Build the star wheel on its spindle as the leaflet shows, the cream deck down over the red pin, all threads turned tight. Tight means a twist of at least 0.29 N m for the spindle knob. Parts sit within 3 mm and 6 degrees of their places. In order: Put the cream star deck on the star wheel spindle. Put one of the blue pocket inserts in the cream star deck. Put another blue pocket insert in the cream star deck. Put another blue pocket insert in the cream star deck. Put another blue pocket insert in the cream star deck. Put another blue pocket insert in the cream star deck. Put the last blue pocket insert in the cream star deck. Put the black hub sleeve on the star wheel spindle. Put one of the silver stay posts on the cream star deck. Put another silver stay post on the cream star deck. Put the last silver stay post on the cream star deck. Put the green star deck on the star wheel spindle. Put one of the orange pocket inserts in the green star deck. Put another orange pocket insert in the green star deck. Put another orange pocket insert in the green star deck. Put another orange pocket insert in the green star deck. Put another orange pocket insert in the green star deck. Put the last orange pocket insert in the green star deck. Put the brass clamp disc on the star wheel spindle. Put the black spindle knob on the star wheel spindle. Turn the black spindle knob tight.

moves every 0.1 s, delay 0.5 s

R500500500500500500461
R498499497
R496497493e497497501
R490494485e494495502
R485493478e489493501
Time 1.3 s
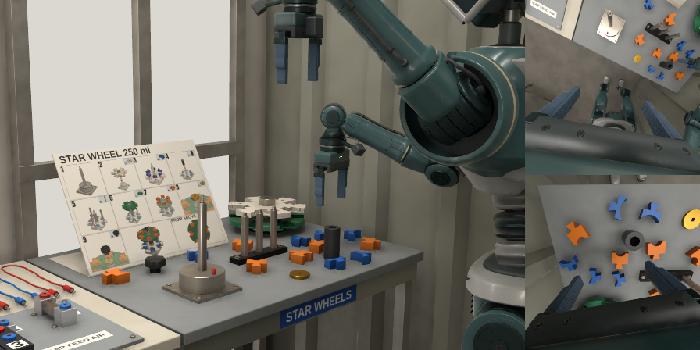C511 R544599696500600500445500416110e611573681 L516518602500600501554500584110e519470527

R482492472e485493498
R481492471e483493497
R484494475e485494497
R488497482e490495498
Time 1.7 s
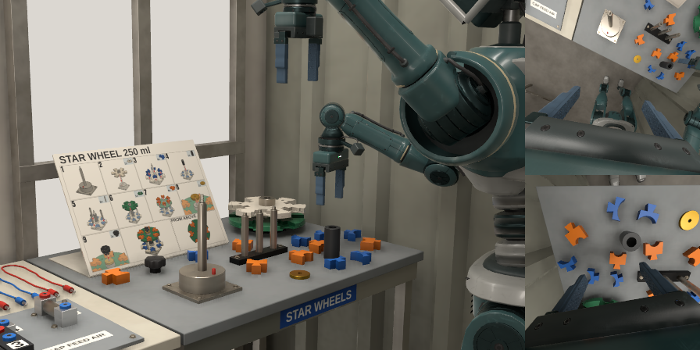C511 R543599694500600500445500416088e611572681 L516518602500600501554500584110e519470527

R494499491e495496500
R498500497
hold
R500500500
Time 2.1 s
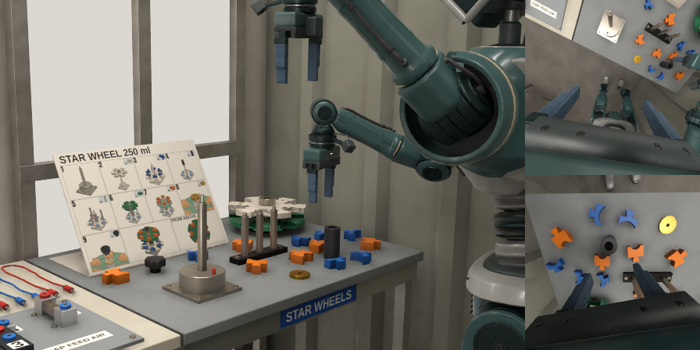C511 R535595682501600500445501416071e603569680 L516518602500600501554500584110e519470527

hold
B501501500
B503505500
B506510500
B509515500
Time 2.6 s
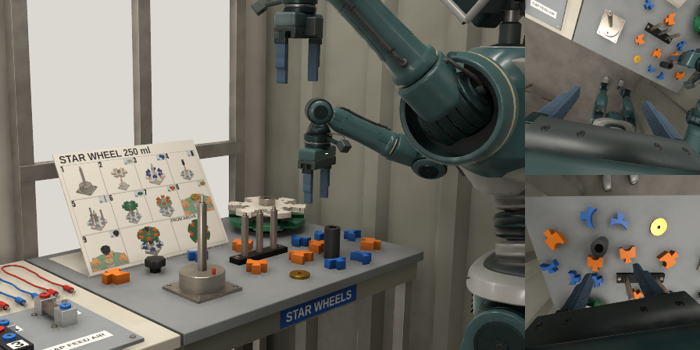C511 R533595679500600500445500416071e602568680 L516518602500600501554500584110e519470527

B512519500
B514523499
B517527499
B519531500
B521534500
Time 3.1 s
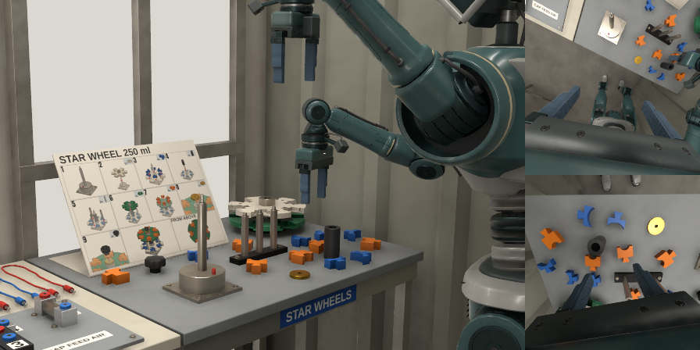C511 R529595677500600500445500416071e598568678 L513518600500600501554500584110e515470525

B522536499
B523537499
B523538500
B524539500
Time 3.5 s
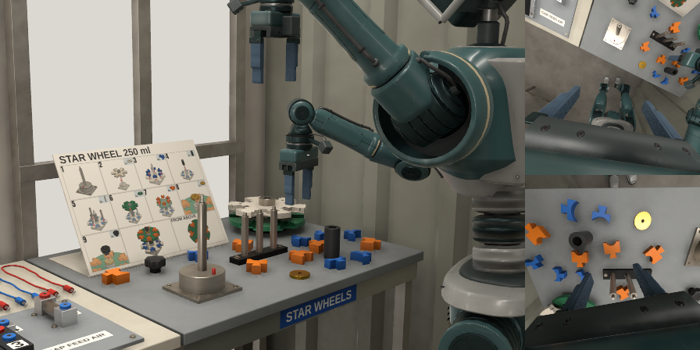C511 R518595672500600500445500416071e587568673 L501518595500600501554500584110e503470520

B524539499
B524538499
B522537499
B521535500
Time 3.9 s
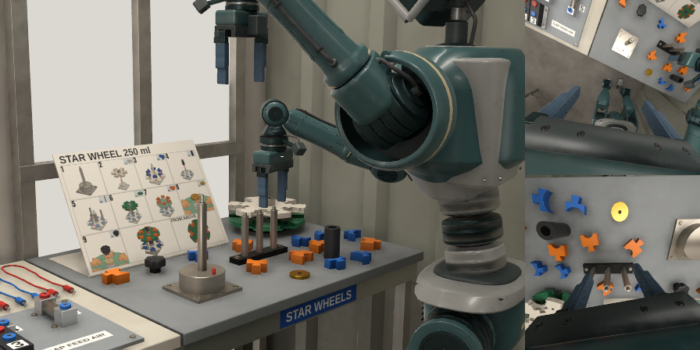C511 R502595664500600500445500416071e571568665 L485518587500600501554500584110e487470512

B519532500
B518528500
B516525499
B513521499
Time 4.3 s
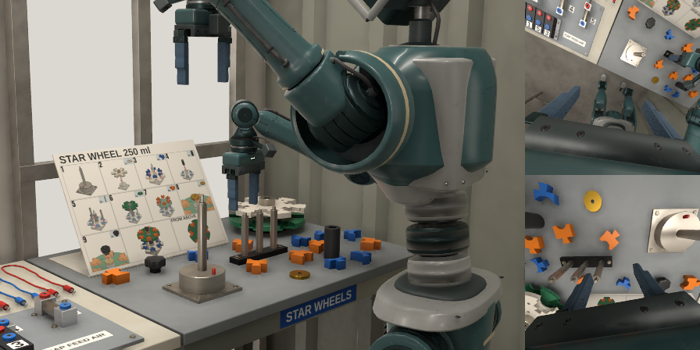C511 R485595656500600500445500417071e554568657 L468518580500600501555500584110e470470504

B510517500
B507512500
B505507500
hold
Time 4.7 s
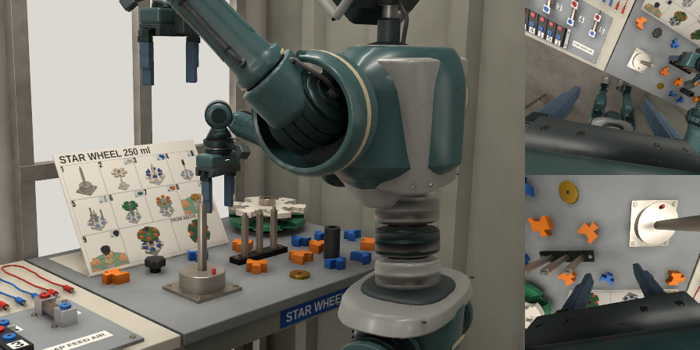C511 R472595650501600500445500417071e541568651 L454518573500600501555500584110e457470498

hold
hold
hold
hold
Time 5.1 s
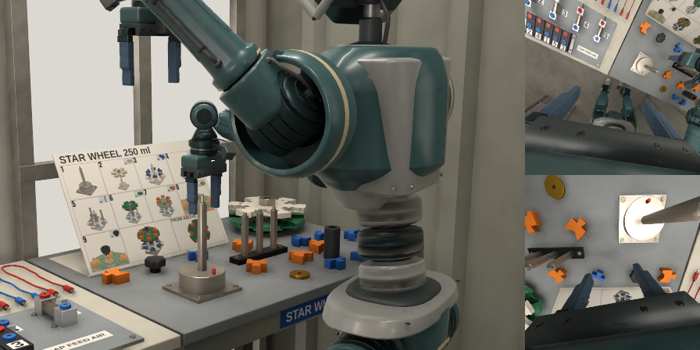C511 R466595647501600500445501417071e535568648 L449518570500600501555499584110e451470495

hold
hold
hold
R500500501
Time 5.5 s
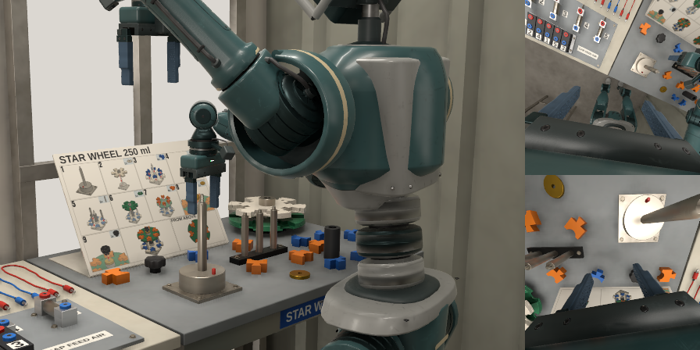C511 R466595648500600500445500417071e535568648 L449518571500600501555500584110e451470495

R498500504502499501500
R496500510505498502500
R494499517508497504500
R492498524512496505500
R490496530515495506500
R488492536519493507500
R487488543523490507500
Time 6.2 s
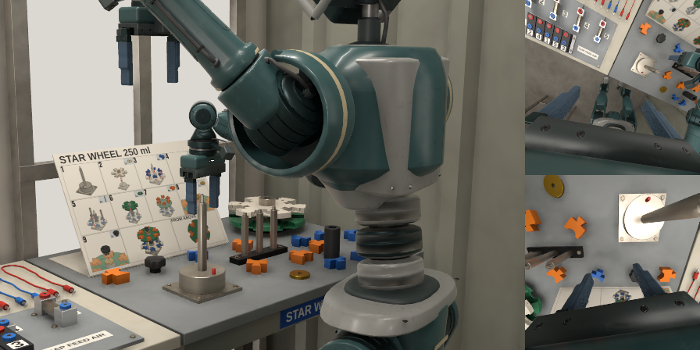C511 R466595649500600502445501416071e535568649 L449518571500600501555500584110e451470495

R486483548526488507500
R485476553530486506500
R486469554534483504500
R486461554538481501500
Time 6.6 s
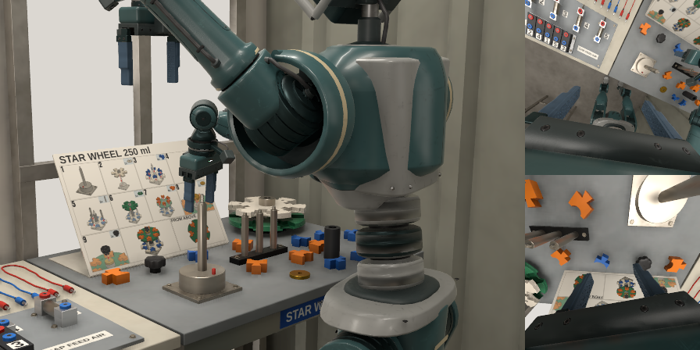C511 R462594659492598520450513414071e537565652 L449518571500600501555500584110e451470495

R487453552542479498500
R487446546545477494500
R488442538548476490500
R489441528551476485500
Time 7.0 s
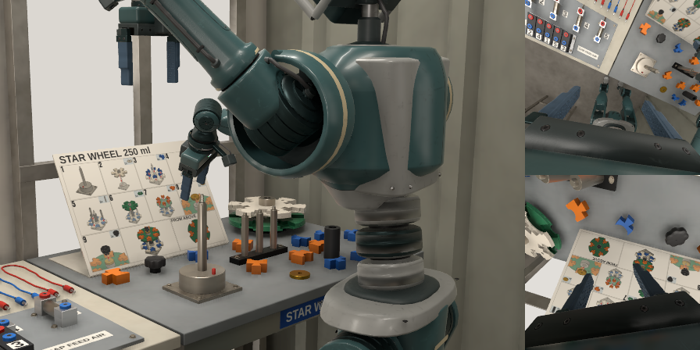C511 R456586680477582553464543417071e542559657 L449518571500600501555500584110e451470495

R490444516554476480500
R491451504556476476500
R493461493557477472500
R494475484558479469500
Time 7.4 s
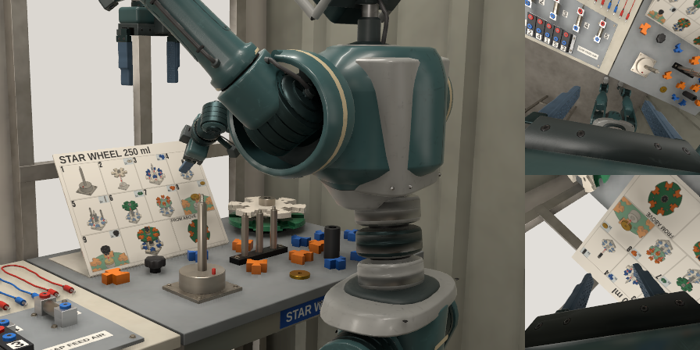C511 R450566700458541581490586450071e548551663 L449518571500600501555500584110e451470495

R495488477559480466500
R497500472559480465500
R499508470558479465500
R501516471557480466500
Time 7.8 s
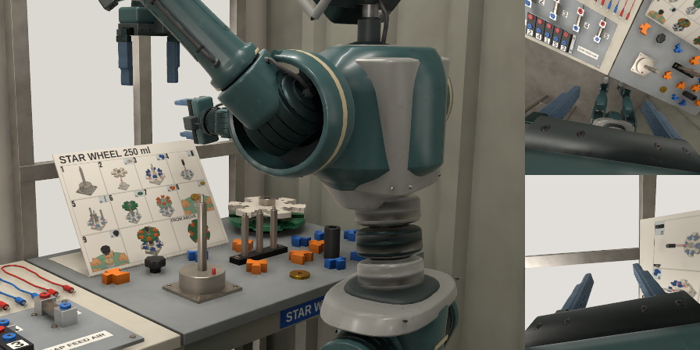C511 R446544706434495575524593528071e559543668 L449518571500600501555500584110e451470495

R504520476555481467500
R508525484552483467500
R515529495550485468500
R522531505549486468500
